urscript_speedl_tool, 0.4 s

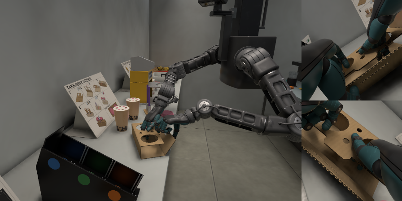R 29 463 926, 16 98 -9, -87 10 -49, 0, tips 55 105 71, 21 103 125, 0 88 123, -13 105 120. L 58 427 832, -43 90 -4, 90 43 8, 26, tips 16 -18 108, 16 -74 108, 6 -43 74, -10 -40 66. Camera 1246, 0 30 96, 100 0 0

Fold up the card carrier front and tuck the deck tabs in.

speedl(in_tool([0.000, 0.000, 0.000, 0.00, 0.00, 0.00]), a=5) # right
rq_move(255) # right
set_thumb([0.000, 0.000, 0.000]) # right
set_index([0.000, 0.000, 0.000]) # right
set_middle([0.000, 0.000, 0.000]) # right
set_ring([0.002, 0.018, 0.000]) # right
speedl(in_tool([-0.001, -0.018, -0.005, 0.00, 0.02, 0.05]), a=5) # left
rq_move(195) # left
set_thumb([0.002, -0.002, -0.003]) # left
set_index([0.000, 0.000, 0.000]) # left
set_middle([0.000, 0.000, 0.000]) # left
set_ring([0.000, 0.000, 0.000]) # left
